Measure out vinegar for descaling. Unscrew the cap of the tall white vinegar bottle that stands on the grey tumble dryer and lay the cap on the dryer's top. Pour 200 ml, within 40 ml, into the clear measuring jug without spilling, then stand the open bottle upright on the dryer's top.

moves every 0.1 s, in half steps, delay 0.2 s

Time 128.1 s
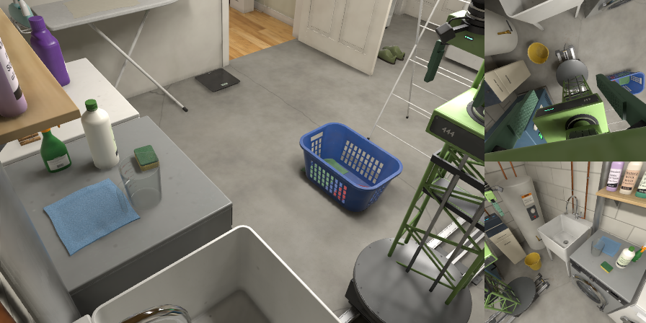C542 R609608426500600500446500584104e671455466

hold
B501500497
B503500489
B507500477
B510500466
B513501456
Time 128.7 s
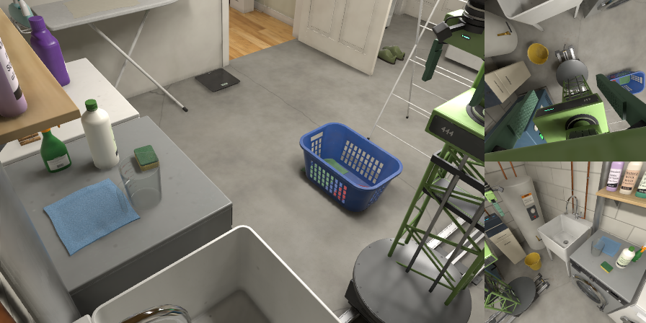C542 R607608428500600500448500586104e669455466

B516501447
B519501439
B521503432
B523505427
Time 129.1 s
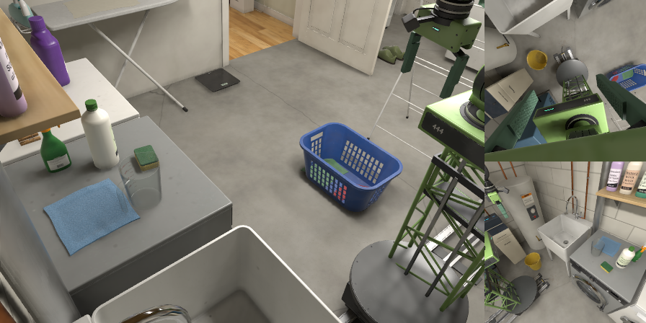C542 R594608438500600500462500593104e662455466

B524506424
B524507423
B523509423
B521510425
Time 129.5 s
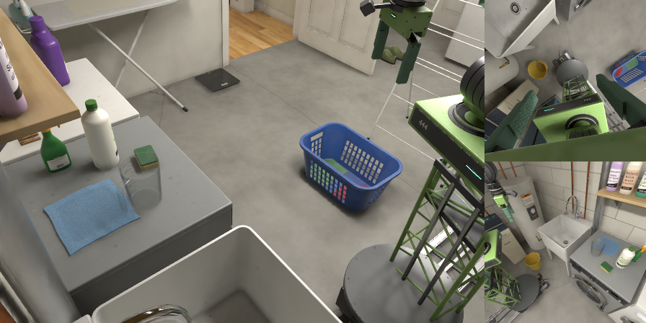C542 R579608454500600500485500599104e651455465

B520510428
B518511433
B515511440
B513509449
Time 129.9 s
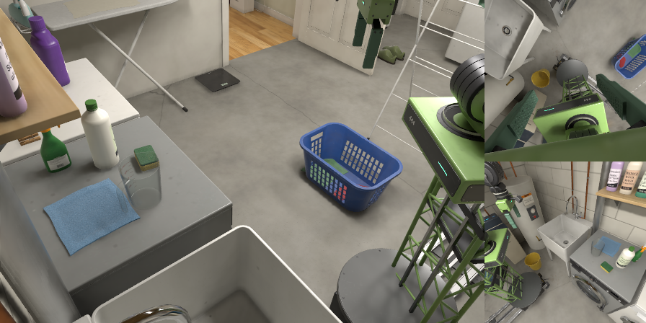C542 R570608470500600500507500600104e643455464

B510508458
B507507467
B505504478
B502502490
